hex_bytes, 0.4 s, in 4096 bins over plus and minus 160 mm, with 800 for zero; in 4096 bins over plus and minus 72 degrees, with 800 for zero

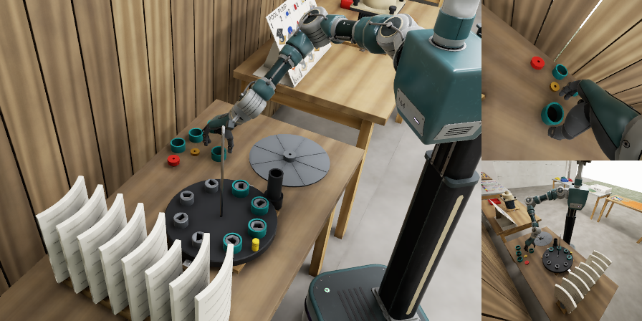R -30 1048 1317, 0 100 -1, -88 0 47, 71, tips 15 4 125, 24 90 126, 6 90 126, -10 40 66, -21 39 60. Base. Camera 1801, 3 64 76, 100 -4 0

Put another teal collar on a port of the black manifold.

7EA80D8358027F580F408800800800800800800800800800800800800800800800800800800
